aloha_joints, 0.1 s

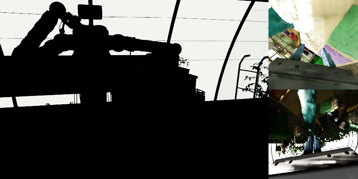R joints 64 32 -35 117 86 -85 -1, 710 -25 1339, 22 73 -64, -96 29 0, 5. L joints 50 82 -64 134 64 -45 63, 619 334 1025, 52 -39 -76, 3 90 -44, 58. Torso joints 755. Base. Camera 1862 -8 1282, -95 22 -23, 22 98 1
[0.875, 1.439, -1.112, 2.336, 1.109, -0.781, 1.101, 0.53, 1.122, 0.552, -0.614, 2.036, 1.494, -1.477, -0.016, 0.05, 0.755, 0.000, 0.000, 0.000]

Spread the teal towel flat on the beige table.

[0.855, 1.391, -1.114, 2.401, 0.886, -0.859, 1.222, 0.53, 1.128, 0.555, -0.618, 2.043, 1.457, -1.471, 0.035, 0.06, 0.754, 0.000, 0.000, 0.000]
